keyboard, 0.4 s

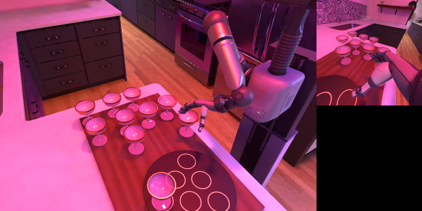R 116 544 576, -57 75 -34, -50 1 87, 81, tips 13 -18 99, 18 97 99, 4 97 101, -11 98 97. Base. Camera 1623, 0 63 77, 100 0 0

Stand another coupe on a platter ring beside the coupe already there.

> d25 f10 w66 e8 l1
